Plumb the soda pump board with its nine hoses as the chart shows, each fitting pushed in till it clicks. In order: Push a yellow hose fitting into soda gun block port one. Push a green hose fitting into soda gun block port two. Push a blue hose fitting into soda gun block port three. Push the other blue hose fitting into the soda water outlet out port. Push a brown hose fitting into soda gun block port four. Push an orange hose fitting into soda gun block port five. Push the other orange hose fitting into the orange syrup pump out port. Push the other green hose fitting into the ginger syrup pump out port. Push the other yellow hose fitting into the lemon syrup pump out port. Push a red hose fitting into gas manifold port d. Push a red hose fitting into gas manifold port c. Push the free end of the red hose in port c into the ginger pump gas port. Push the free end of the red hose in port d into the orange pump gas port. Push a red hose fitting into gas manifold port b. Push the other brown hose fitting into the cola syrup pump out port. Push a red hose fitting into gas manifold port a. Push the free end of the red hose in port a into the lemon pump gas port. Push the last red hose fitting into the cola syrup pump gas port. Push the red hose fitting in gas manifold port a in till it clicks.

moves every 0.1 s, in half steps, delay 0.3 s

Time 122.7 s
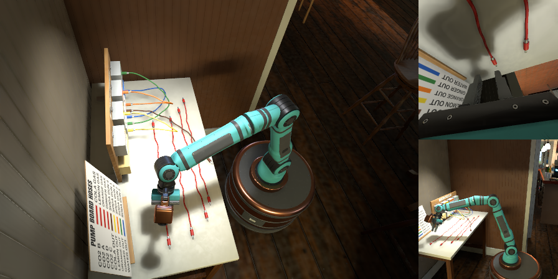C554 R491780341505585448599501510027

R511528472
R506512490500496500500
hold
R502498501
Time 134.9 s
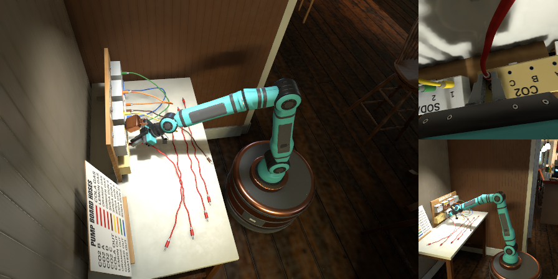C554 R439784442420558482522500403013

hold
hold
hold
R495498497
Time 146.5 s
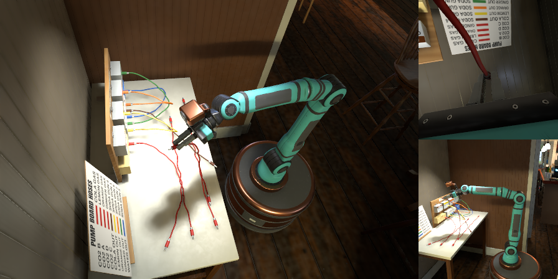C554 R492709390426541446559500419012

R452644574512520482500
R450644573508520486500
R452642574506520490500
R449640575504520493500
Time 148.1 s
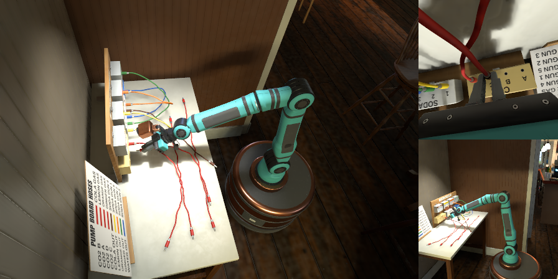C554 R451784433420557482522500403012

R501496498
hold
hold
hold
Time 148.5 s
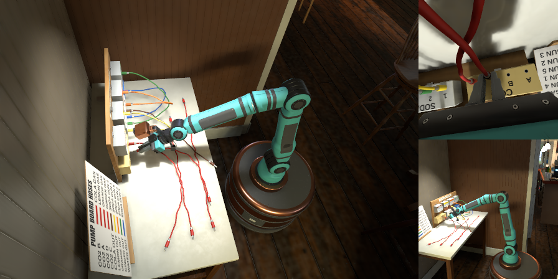C554 R450784433420557482522500402012

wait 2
R492496498
R481494494500498500500
R474496493
R474496493
R476496494
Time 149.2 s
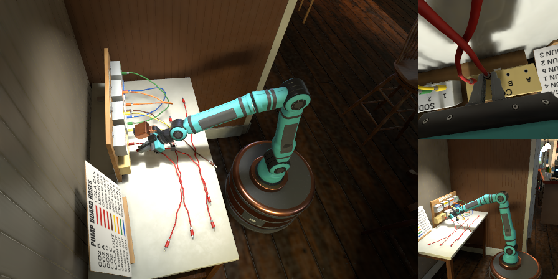C554 R449784433420557482522500402012

R476496494
R474498493
R473498492
R478496495
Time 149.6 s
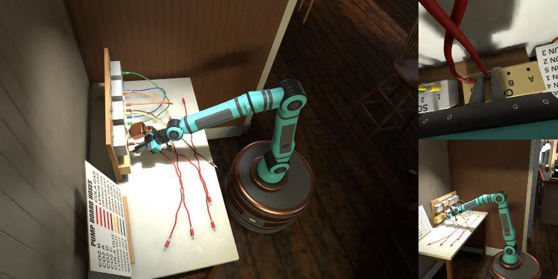C554 R444784432420557481523500403012

R481494494499500502500
R484496496
hold
hold
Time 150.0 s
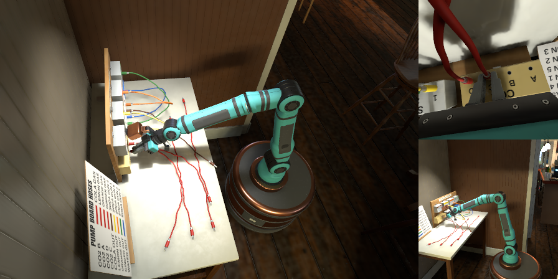C554 R441784431421558481523500403012

R497498498
R503498499499500502514
hold
R504498500
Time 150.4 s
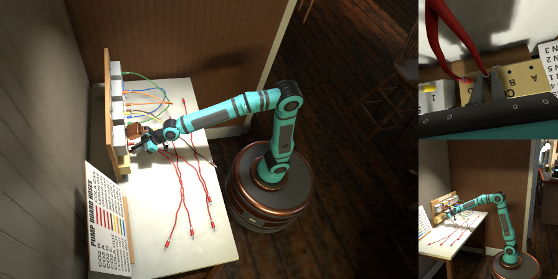C554 R441784431420557481523500403013

hold
R508492502
R522482505
R541468509501498498500
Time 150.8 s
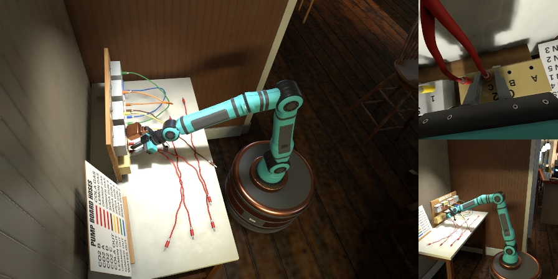C554 R441784431420557481523499403026

R562452512502490497500
R576440512503478495500
R588440498504468493500
R597446478503460490500
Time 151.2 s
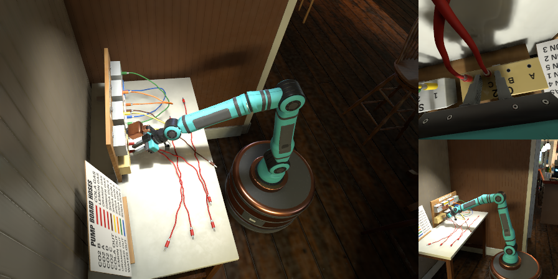C554 R445781432420557480524499403026

R602464452504456489500
R602482431504454489500
R599498416506454490500
R597506408508454490500
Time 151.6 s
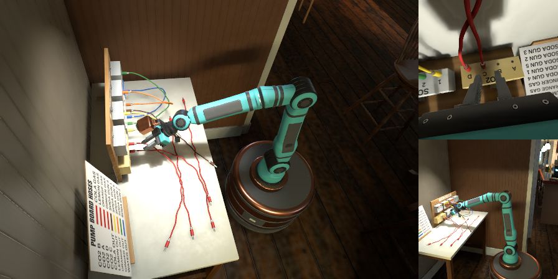C554 R460772431428561468541500409026

R595512407508454490500
R594514406508452490500
R594514406508452490500
R594516406510452490500
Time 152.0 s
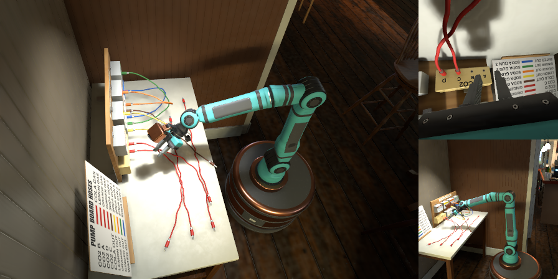C554 R476771417442567453563501423026

R594516408509454491500
R594514408509454491500
R594514408511454492500
R593514410511454492500
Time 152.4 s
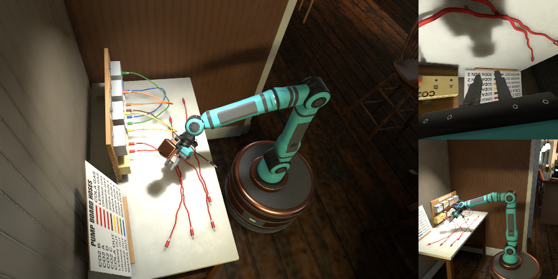C554 R492774401460572443582501443026

R593514410512454495500
R594514413512454495500
R594514413511454497500
R594514413511454497500
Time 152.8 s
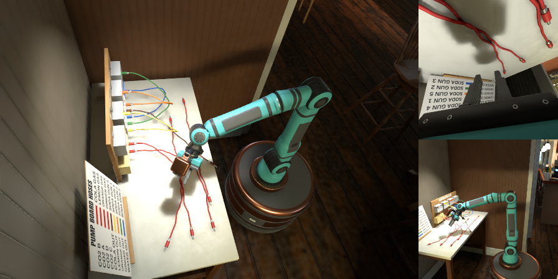C554 R507777386478577440594501466026

R591516414511454497500
R591516414513454498500
R590522417512454500500
R586528420512456500500
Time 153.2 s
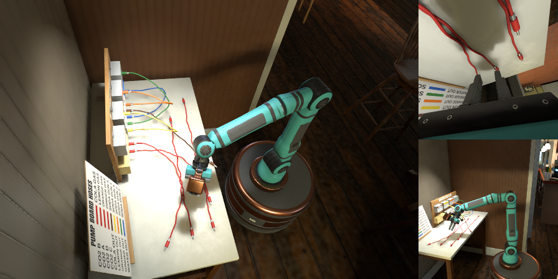C554 R523779371495581442600501493026

R572536432509462500500
R553540449507472499500
R532534472504484500500
hold
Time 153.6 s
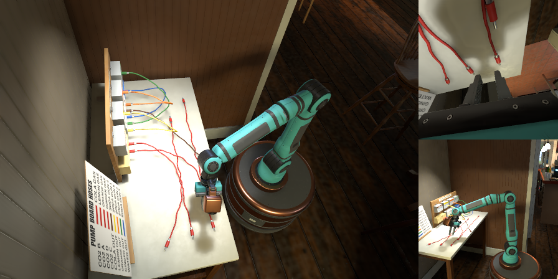C554 R538783356509585449598501519026

hold
hold
R502498501
hold
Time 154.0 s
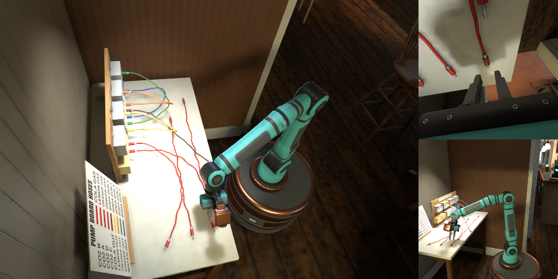C554 R543789351514587452596500528026

R503502499497500498500
R502514497486500497500
R503526495476500494500
R501536494468502491500
R503538495466502490500
R503538495466502490500
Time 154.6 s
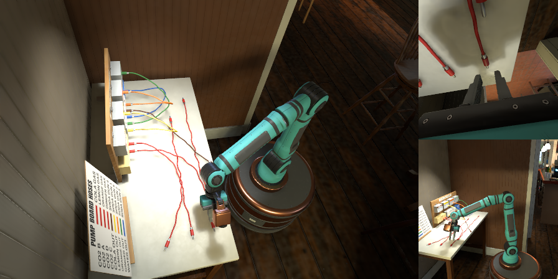C554 R543790351515584448596500529026

R502536497469502490500
R501532498479500493500
R500524500
R502514501
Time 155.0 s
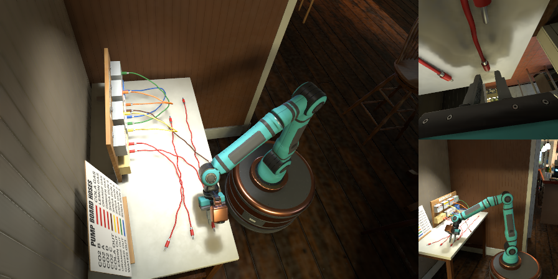C554 R543797349519572433596500528026

hold
hold
R501500503
R501500503500500500473
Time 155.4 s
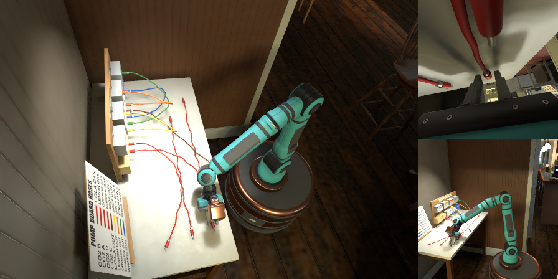C554 R543801349521567428596500528026

hold
hold
hold
R502490501
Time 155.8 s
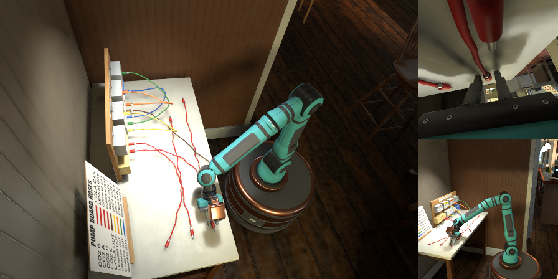C554 R543802349521567428596500528014

R501472503500502500500
R497448510500504500500
R485424526500512500500
R479416538499518502500
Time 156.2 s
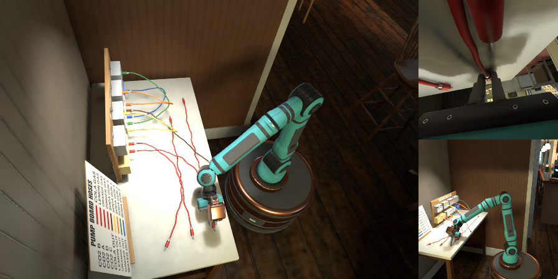C554 R543801349521567428596500527013

R482438533
R491468520
hold
hold
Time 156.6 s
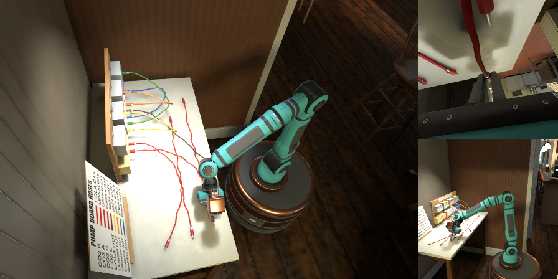C554 R541788354515567427598500520013

R502496501
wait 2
R482474536500510500500
R464452569500520500500
R447436599500526500500
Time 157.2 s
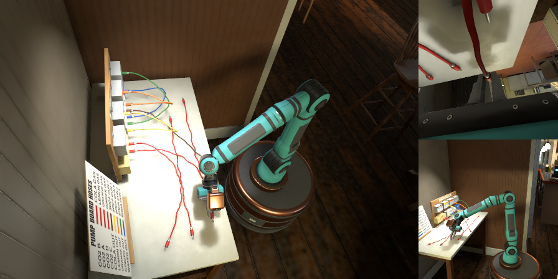C554 R540788355514567427598500519013

R443436608500528500500
R442440609502530501500
R441442611502530501500
R441440611502530501500
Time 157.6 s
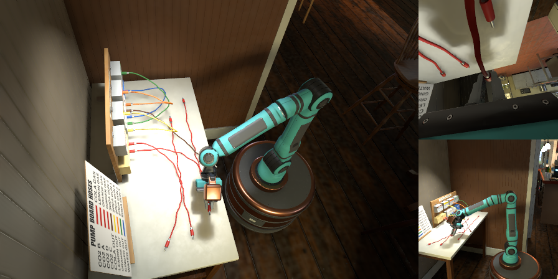C554 R534780366506566425600500509013

R441440611502530501500
R441442611502530501500
R442442612502530501500
R441442611500530500500
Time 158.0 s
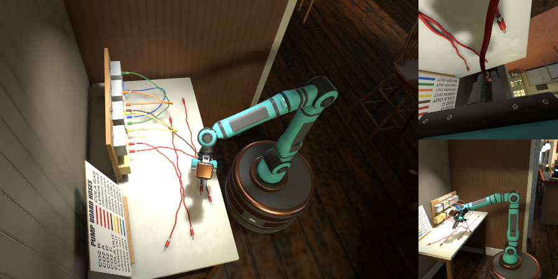C554 R524771384494566426600500491013

R440442613500528500500
R440442613502528501500
R440444616502530501500
R440450616502530501500
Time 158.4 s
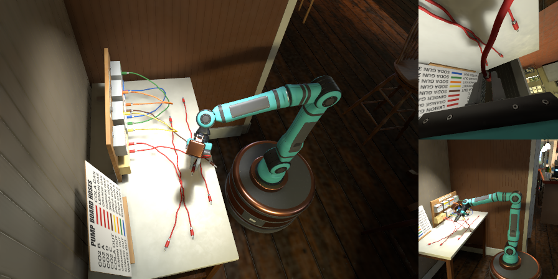C554 R514761403481566428597499474013

R437456618502530501500
R436466620502530501500
R435474622502530501500
R434482623502530501500
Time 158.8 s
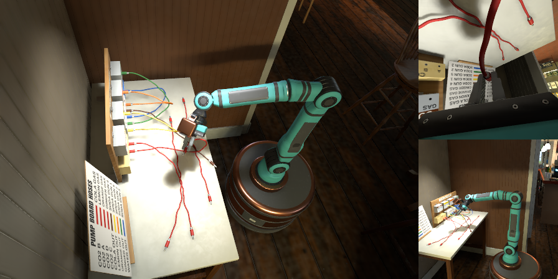C554 R504752423469567432591499458013

R432488622502530501500
R432492622502530501500
R434494623502530501500
R433494625500530500500
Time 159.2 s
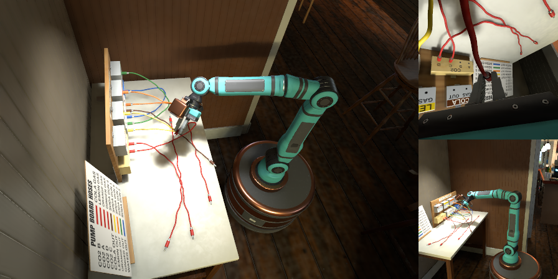C554 R492748443458567438582499443013

R433492625502530501500
R433494625502530501500
R434494623502530501500
R434494623502530501500
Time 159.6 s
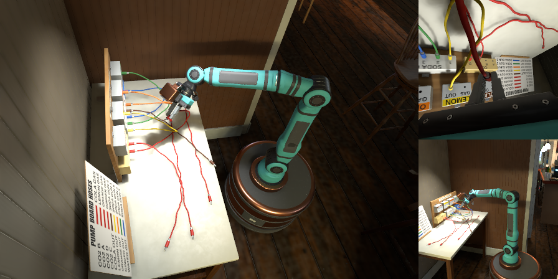C554 R481747464448567446572499430013

R434494623502530501500
R432494622502530501500
R429496620500530500500
R419502613502530501500
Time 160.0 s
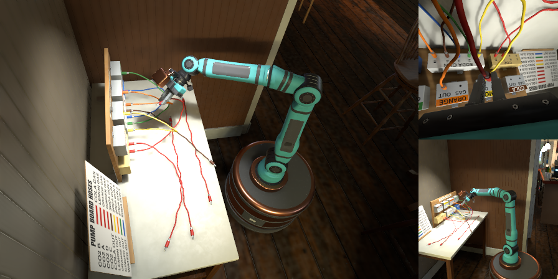C554 R470746485440567456559499419013

R408506604502530501500
R396512589502530501500
R389518576502530501500
R390522558501528503500
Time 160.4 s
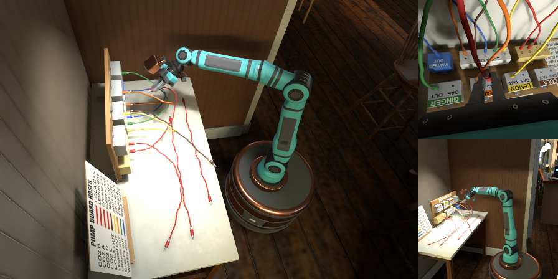C554 R457746506434567467544499410013

R400520545501524503500
R421516531501516503500
R443510521502510501500
R467506509
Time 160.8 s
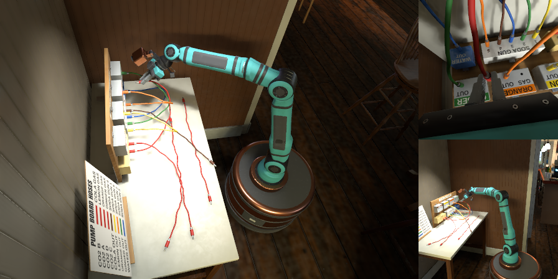C554 R439749519429567478528499404013

hold
hold
hold
hold
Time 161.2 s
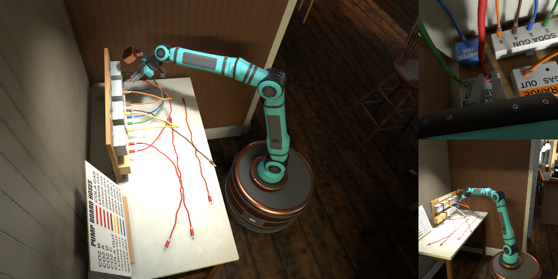C554 R429752522428567483523500403013

hold
hold
R504496497
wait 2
R493494496500500504500
R484492496499500506500
R476494494
